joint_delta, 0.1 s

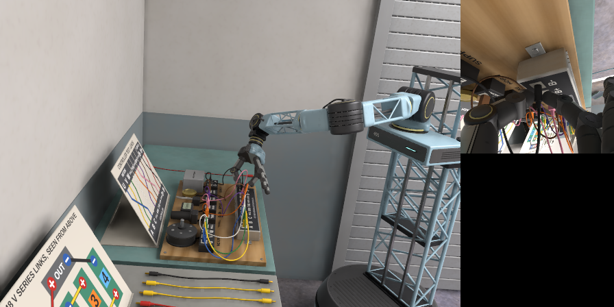R joints -24 89 -72 106 -55 -98 -35, 756 -138 905, 45 45 -77, -65 76 6, 10, tips 0 -16 175, 30 105 172, 0 17 178, -30 107 171. Torso joints 626. Base. Camera 1511 1387 1612, -39 -86 -32, -92 38 8

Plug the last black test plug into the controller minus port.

R500496496505494496499506t500495500i500504497m500503500r500504498 B500500500
